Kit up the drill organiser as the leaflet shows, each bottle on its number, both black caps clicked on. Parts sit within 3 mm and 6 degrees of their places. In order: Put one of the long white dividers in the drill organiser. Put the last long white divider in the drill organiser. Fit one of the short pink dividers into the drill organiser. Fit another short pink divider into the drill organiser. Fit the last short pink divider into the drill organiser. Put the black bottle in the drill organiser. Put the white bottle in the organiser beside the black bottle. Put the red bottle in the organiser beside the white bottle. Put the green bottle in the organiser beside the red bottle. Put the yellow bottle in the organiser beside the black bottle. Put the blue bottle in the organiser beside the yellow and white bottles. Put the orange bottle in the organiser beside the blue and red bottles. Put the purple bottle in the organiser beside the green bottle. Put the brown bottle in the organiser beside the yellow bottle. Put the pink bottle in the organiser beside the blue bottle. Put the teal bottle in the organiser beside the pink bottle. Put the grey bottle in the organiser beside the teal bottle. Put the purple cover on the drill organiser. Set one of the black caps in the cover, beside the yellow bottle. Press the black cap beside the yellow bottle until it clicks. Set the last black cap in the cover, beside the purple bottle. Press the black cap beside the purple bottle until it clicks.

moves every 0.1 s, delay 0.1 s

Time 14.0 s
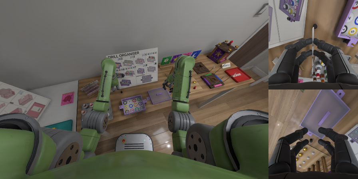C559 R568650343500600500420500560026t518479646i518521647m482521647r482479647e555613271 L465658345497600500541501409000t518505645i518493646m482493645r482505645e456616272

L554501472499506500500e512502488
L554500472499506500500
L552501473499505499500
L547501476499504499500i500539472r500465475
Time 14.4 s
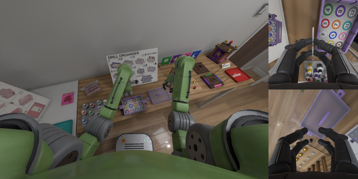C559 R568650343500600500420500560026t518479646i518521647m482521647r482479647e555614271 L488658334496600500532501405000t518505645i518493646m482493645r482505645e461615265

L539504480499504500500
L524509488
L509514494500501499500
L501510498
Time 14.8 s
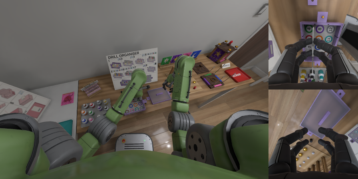C559 R568650343500600500420500560026t518479646i518521647m482521647r482479647e555614271 L504660326495600500527501404000t518505645i518493646m482493645r482505645e465614264

hold
L499500499
hold
hold
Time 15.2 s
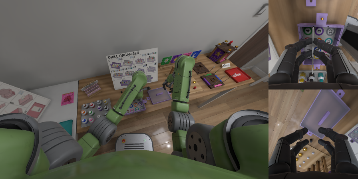C559 R568650343500600500420500560026t518479646i518521647m482521647r482479647e555614271 L505663326496600500526501404000t518505645i518493646m482493645r482505645e465616263

hold
hold
hold
L499500499
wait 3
L499499499501500500500
L500499499503501499500
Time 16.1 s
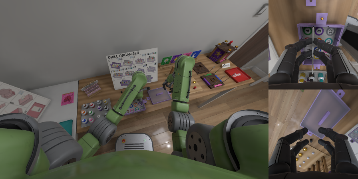C559 R568650343500600500420500560026t518479646i518521647m482521647r482479647e555614271 L505663326496600500526501404000t518505645i518493646m482493645r482505645e465616263

L500500499t500473482i500539471r500465476
hold
L499502499
L500504499
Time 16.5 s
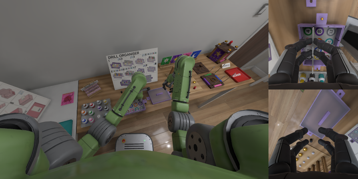C559 R568650343500600500420500560026t518479646i518521647m482521647r482479647e555614271 L505663326497600502525503403000t518505645i518493646m482493645r482506645e464617262

L500504500
L501502500
L501502500501500499500
L500503499501500498500
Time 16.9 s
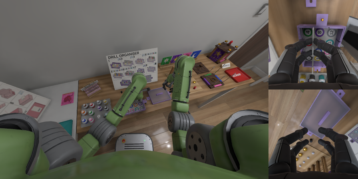C559 R568650343500600500420500560026t518479646i518521647m482521647r482479647e555614271 L505665326497600502525503403000t518505645i518493646m482493645r482506645e464618262

L498504499501500498500
L498505499501500498500
L498505498
L498505499
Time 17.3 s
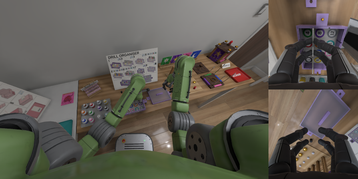C559 R568650343500600500420500560026t518479646i518521647m482521647r482479647e555614271 L505667326500600503525503403000t518505645i518493646m482493645r482506645e463620261

L499506499
L499506499
L499505499
L499504499
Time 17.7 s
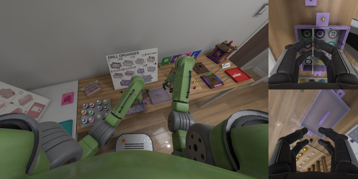C559 R568650343500600500420500560026t518479646i518521647m482521647r482479647e555614271 L505669326500600503525503403000t518505645i518493646m482493645r482506645e463621261

L499505499
L499505499
L499503499
L499501499
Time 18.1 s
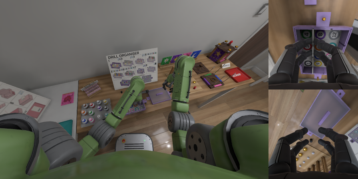C559 R568650343500600500420500560026t518479646i518521647m482521647r482479647e555614271 L505672326500600503525503403000t518505645i518493646m482493645r482506645e463622260

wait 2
L500500499t500484491i500524486m500523487r500479489
Lt500498499i500503499m500503499r500498499
L499499499t500501500i500499500m500499500r500501500
Lt500501500i500499500m500499500r500501500
Lt500501500i500499500m500499500r500501500
Lt500502499i500498499m500498499r500502499
